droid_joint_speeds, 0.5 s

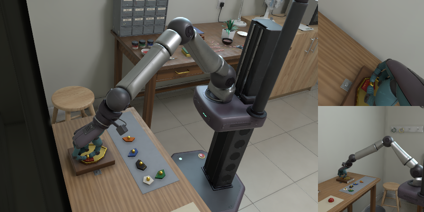R joints -10 50 24 71 -47 30 41, 685 274 27, 0 0 -100, 97 24 0, 2, tips 18 34 106, 19 57 108, 6 45 65, -10 42 57, -22 41 52. Torso joints 574. Camera 699 938 721, -29 -77 -57, -96 27 11

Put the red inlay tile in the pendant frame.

[-0.01, 0.01, -0.01, 0.00, 0.00, -0.01, 0.01, 1.00, 0.000, 0.000, 0.000, 0.000, 0.000, 0.000, 0.000, 0.000, 0.000, 0.000, 0.000, 0.000, 0.000, 0.000, 0.000, 0.000]
